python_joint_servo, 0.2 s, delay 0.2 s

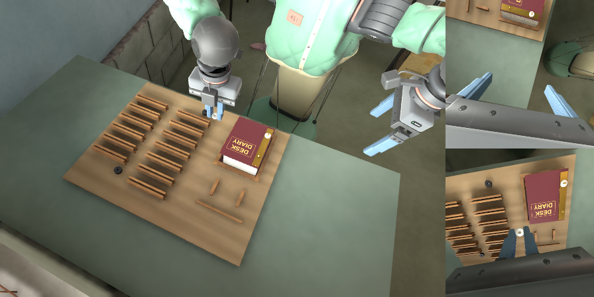R joints 125 23 -115 98 121 -78 50, 747 13 1026, 0 0 -100, -26 97 0, 17. L joints 129 71 -106 120 -63 90 -30, 605 357 1074, 5 -24 -97, -98 -19 0, 110. Torso joints 495. Base. Camera 1087 260 1530, -45 -29 -85, -57 82 2
right.servo_j([2.184, 0.398, -2.000, 1.710, 2.109, -1.357, 0.864])
right.gripper.move(0.017)
left.servo_j([2.251, 1.246, -1.858, 2.086, -1.092, 1.564, -0.526])
left.gripper.move(0.110)
torso.move(0.495)
base.move(0.000, 0.000, 0.000)

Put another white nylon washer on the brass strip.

right.servo_j([2.162, 0.248, -1.967, 1.652, 2.134, -1.324, 0.952])
right.gripper.move(0.000)
left.servo_j([2.253, 1.243, -1.857, 2.085, -1.090, 1.566, -0.524])
torso.move(0.493)
